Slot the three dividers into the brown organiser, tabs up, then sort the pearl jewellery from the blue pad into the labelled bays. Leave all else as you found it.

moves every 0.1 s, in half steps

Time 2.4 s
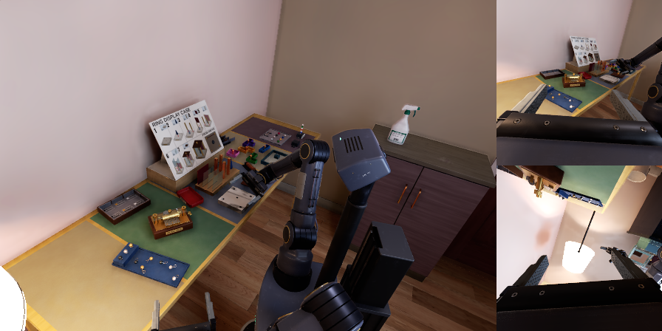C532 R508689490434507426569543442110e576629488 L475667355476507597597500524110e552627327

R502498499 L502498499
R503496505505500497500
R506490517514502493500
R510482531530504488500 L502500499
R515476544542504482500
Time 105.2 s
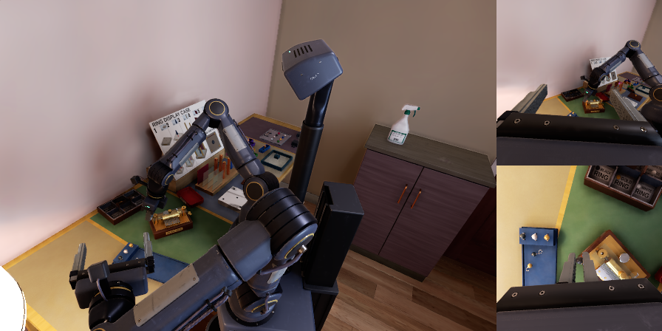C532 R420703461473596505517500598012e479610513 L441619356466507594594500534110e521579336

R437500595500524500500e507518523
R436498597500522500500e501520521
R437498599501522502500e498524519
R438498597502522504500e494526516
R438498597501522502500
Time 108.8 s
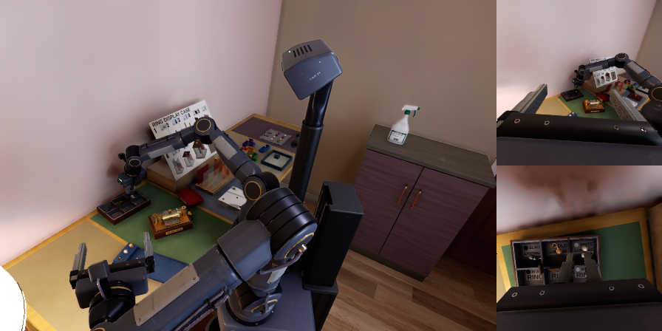C532 R384716511474595517556500583017e470631519 L441619356466507594594500534110e521579336

R542498398500486500500e503472488
R542500393500486500500e496476482
R540498394500484500500
R540500394500484500500
R540500394500484500500
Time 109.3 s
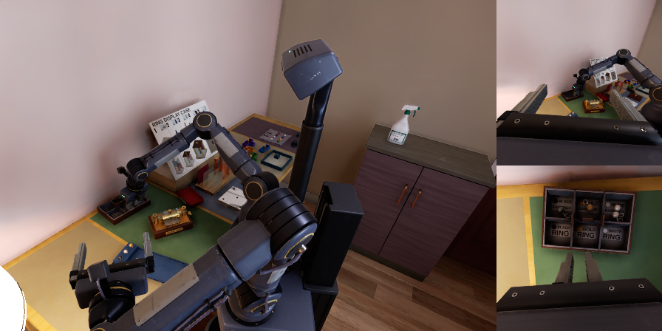C532 R393715487472595514546500589020e469624514 L441619356466507594594500534110e521579336

R541500396498484501500e484488472
R541498396498484501500e483490470
R541498396500484500500e478494464
R540500394501486502500e473498458
R540500394501486502500
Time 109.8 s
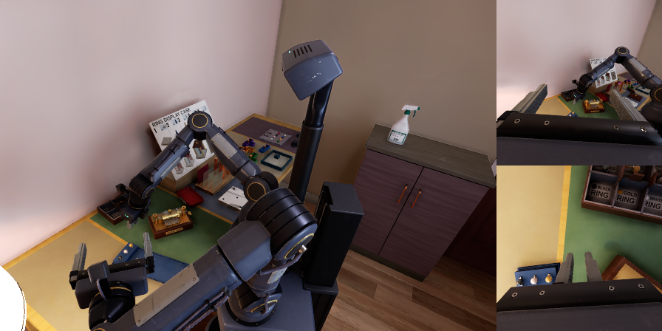C532 R403715460470595511533500594020e464621505 L441619356466507594594500534110e521579336

R540500394501484502500
R541498396501484502500
R541502400500484500500
R535502410498486501500e474510450
R526510434499490503500e477516462
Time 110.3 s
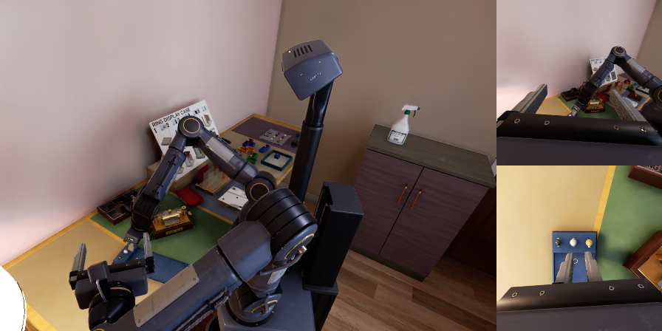C532 R414716431467594507519500598020e457621491 L441619356466507594594500534110e521579336

R518514458501494502500
R510510484
R505502496
hold
hold
hold
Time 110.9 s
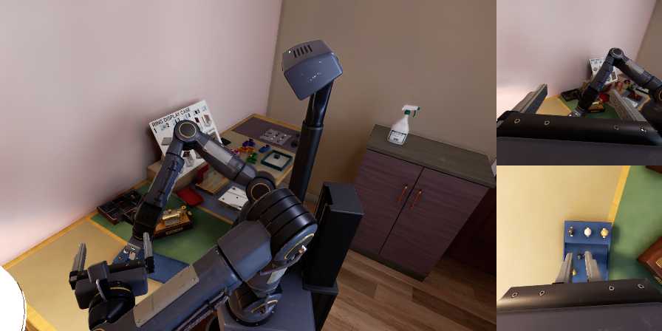C532 R416718426466594506517499599020e455622486 L441619356466507594594500534110e521579336

hold
R501500502
R502500504
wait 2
R501498502
R500500500
R500514500
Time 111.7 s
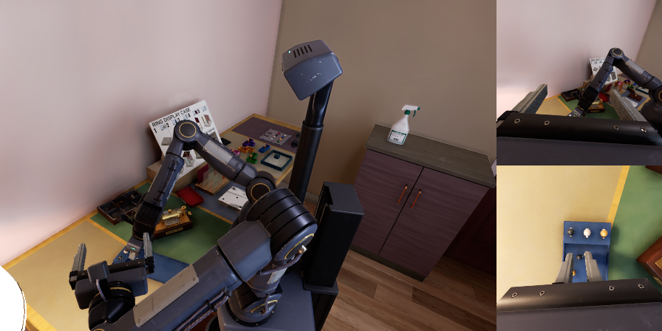C532 R416718426466594506517500599020e455623487 L441619356466507594594500534110e521579336

R502530499
R500538500
R500532500
R503522501
R503512501
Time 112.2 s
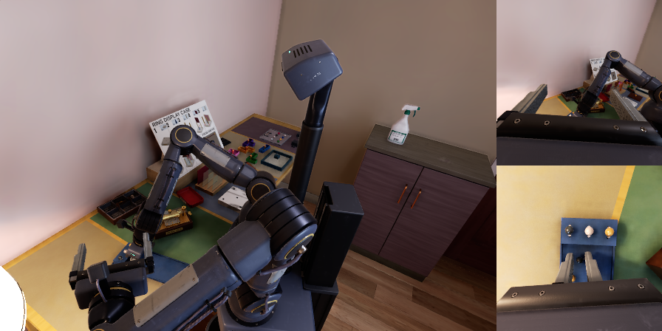C532 R415726426466594506517499599020e452627485 L441619356466507594594500534110e521579336

hold
hold
hold
R501500502498500501496
hold
hold
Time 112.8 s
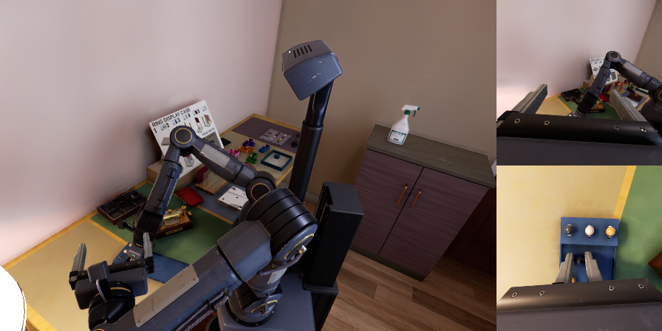C532 R415727426466594505517500599016e452628485 L441619356466507594594500534110e521579336

R503498501500500500496
hold
R503498501500500500497
hold
R503498501500500500497
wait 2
R501476502
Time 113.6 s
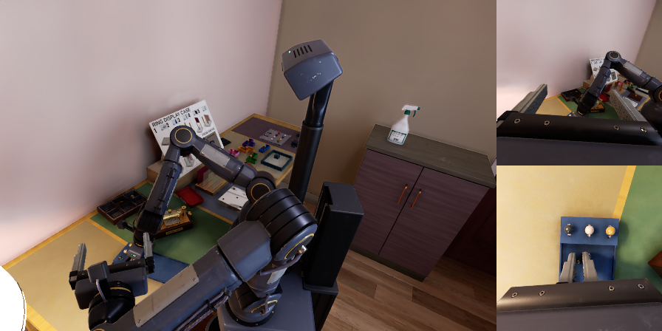C532 R416727426466594506517500599012e452627485 L441619356466507594594500534110e521579336

R499454503
R491438513500502500500e519472522
R482440531500506500500
R458456560500512500500
R440480582499516498500
